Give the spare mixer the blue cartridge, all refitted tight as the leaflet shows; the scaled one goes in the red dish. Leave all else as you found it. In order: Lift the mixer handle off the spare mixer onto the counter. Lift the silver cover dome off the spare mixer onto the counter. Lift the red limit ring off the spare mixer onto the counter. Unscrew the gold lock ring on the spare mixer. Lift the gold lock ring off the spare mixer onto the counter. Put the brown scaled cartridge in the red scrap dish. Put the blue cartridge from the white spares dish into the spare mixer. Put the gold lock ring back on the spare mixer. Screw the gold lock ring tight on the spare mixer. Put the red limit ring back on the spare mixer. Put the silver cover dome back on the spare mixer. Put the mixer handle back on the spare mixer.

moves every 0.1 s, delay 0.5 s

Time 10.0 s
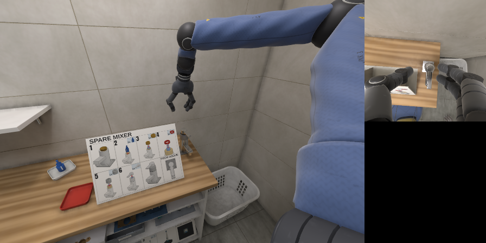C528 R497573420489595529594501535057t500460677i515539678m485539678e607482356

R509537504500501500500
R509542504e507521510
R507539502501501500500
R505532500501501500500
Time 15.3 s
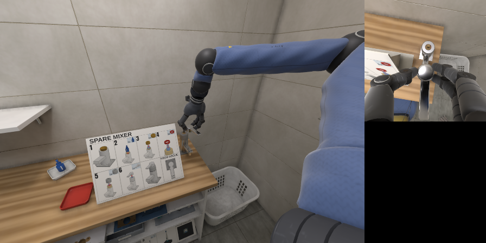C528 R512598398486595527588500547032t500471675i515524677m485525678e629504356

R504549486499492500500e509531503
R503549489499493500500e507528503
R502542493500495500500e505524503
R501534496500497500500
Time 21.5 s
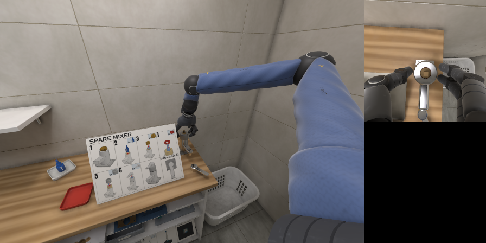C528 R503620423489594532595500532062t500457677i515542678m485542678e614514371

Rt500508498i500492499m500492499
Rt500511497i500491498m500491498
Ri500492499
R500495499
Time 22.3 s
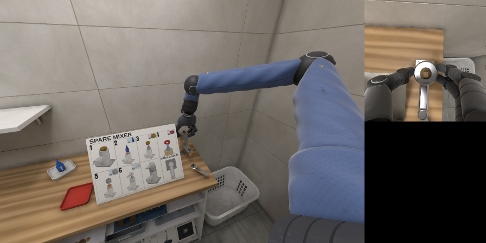C528 R503620423489594532595500532049t500464676i515534678m485535678e614514370

R498462500e500486494
R491468507e492485498
R484481514e483490505
R478504520e477500513
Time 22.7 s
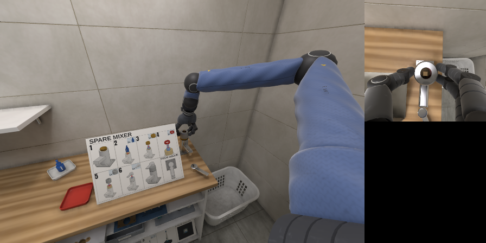C528 R503616423489594532595500532049t500464676i515534678m485535678e615513370

R476524523500499500500e474507517
R477535523501499500500e475512518
R478537520e476515517
R479539518e477518517
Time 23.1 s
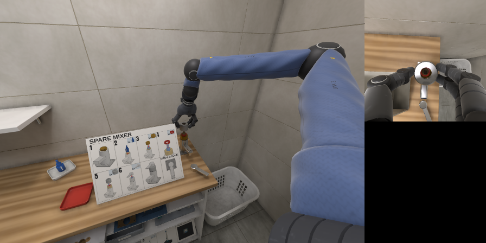C528 R502602425489594532595500532049t500464676i515534678m485535678e613507368

R481540517e478519516
R482541517
R484541516501499501500
R487537511e489533514
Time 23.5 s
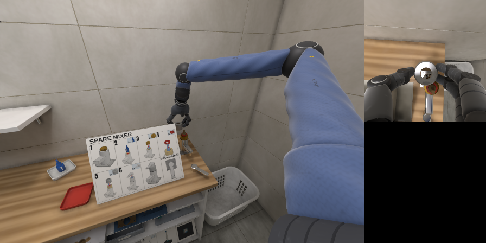C528 R493610434489594531595500533049t500464676i515534678m485535678e602508374

R492531507e494534512
R496525503e497525508
R498517500
R499509498
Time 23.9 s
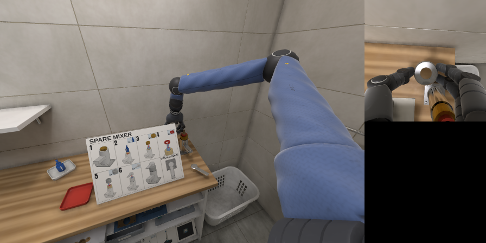C528 R484628443490594532595499533049t500464676i515534678m485535678e590514381

R500506498
R500503499
R500501499
hold
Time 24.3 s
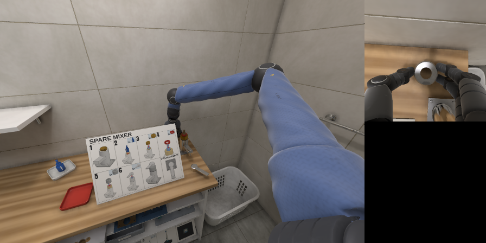C528 R480643446489594532594500533049t500464676i515534678m485535678e586525385

hold
hold
hold
hold
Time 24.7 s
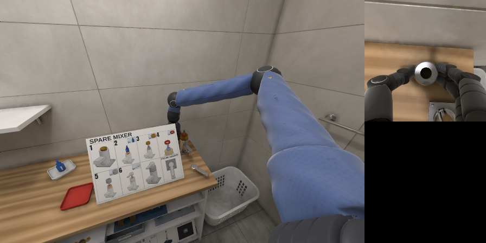C528 R480646447489594532594500534049t500464676i515534678m485535678e586527386

R500498499
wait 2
R500498499
hold
Rt500507499i500494499m500494499
Rt500502500i500498500m500498500
R500497499t500499500i500501500m500501500
R500496499t500498500i500502500m500502500
R500495498t500497500i500504500m500504500
R500490498t500496500i500504500m500504500
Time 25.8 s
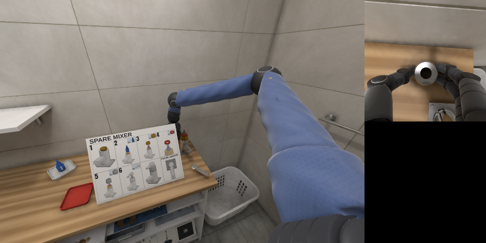C528 R480646447488594532594500534049t500464676i515534678m485535678e586527386

R499484499t500493500i500508500m500507500
R499476499
R500473498
R500481498t500498500
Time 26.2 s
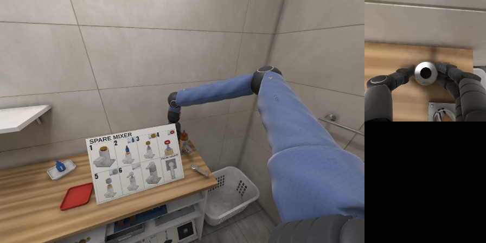C528 R480646447488594532594500534053t500462677i515536678m485537678e587527386

hold
R500499499
hold
Rm500501500
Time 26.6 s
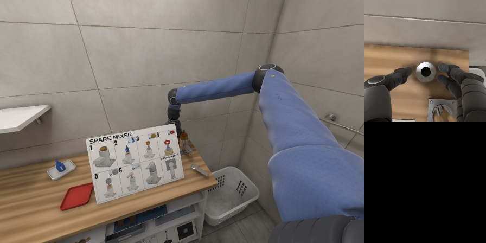C528 R480638447488594532594500534066t500455677i515543678m485543678e588524385

Rt500493502i500507501m500507502
Rt500478504i500522503m500518503
Rt500467503i500531502m500534502
Rt500465499i500538498m500534499
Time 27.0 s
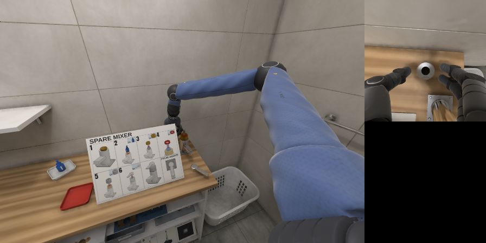C528 R480636447488594532594500534068t500454677i515544678m485544678e588523385

Rt500476497m500524498
Rt500486497i500516497m500516497
Rt500492497
Rt500495498
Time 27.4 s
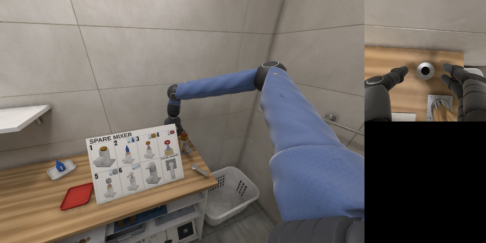C528 R480636447488594532594500534105t500435681i515563681m485562681e588523384

R500497499t500503499i500495500m500496500
R501491497t500512500i500488500m500488500
R503485495499500499500t500512500i500488500
R506481493498500499500t500511499i500489499m500490499
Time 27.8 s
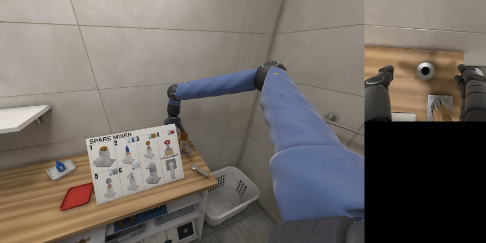C528 R480636447488594532594500534153t500409677i515590678m485589679e588523384

R508480491497500499500t500508500i500489500m500490500e504491496
R509481489496500498500t500507500i500489500m500489500
R510482489495500498500t500506500i500488500m500489500
R511483488494501498500t500506500i500488500m500489500
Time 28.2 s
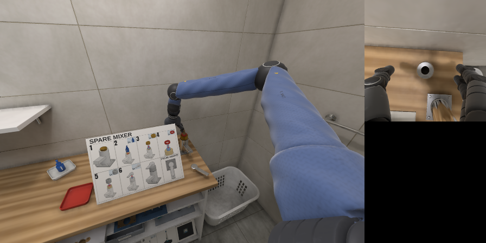C528 R481633446489594532594500534139t500418677i515580678m485580679e589522384

R511483488494501498500t500507500i500488500m500489500
R511483488494500497500t500508500i500488500m500489500
R512484487493500497500t500508500i500488500m500489500
R512486486493500497500t500509500i500488496m500488499e500492497
